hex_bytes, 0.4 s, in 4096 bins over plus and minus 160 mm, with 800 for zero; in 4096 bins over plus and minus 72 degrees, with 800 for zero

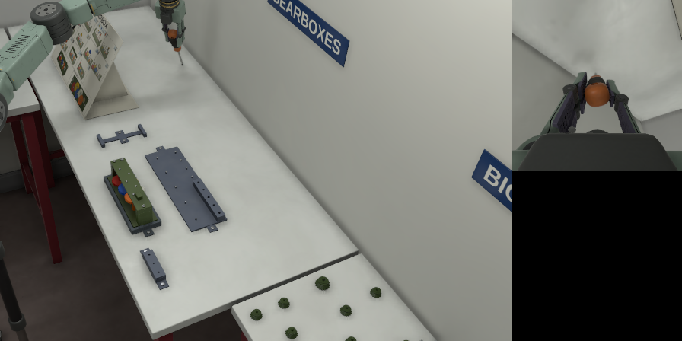R -186 970 1748, 7 96 26, -96 0 27, 32. Base. Camera 1921, 6 66 75, 100 -9 0

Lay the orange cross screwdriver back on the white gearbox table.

88E80582980684C802C3F800800800
